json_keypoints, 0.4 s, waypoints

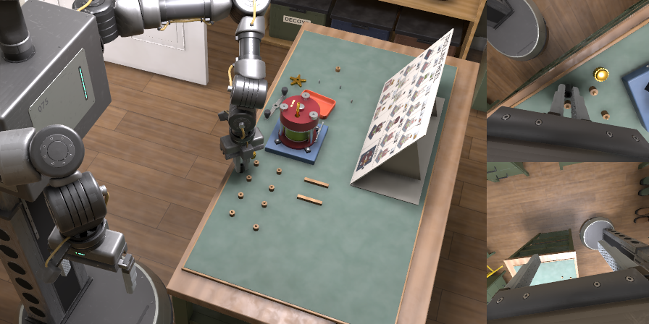R 440 -371 458, 0 0 -100, -99 -10 0, 110. L 444 287 35, 0 0 -100, 71 70 0, 13. Base. Camera 868 -813 1418, -23 61 -76, 93 37 2
{"right": {"points": [440.3, -370.8, 578.2, 505.1, -364.3, 458.2, 375.8, -377.8, 458.1]}, "left": {"points": [444.2, 286.9, 155.5, 455.6, 298.6, 35.5, 432.2, 275.4, 35.5]}, "base": [0.0, 0.0, 0.000]}

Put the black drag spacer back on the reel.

{"right": {"points": [440.4, -370.9, 578.0, 505.1, -364.4, 458.1, 375.8, -377.9, 458.0]}, "left": {"points": [448.2, 292.6, 181.4, 458.0, 301.6, 61.4, 437.9, 283.9, 61.4]}}
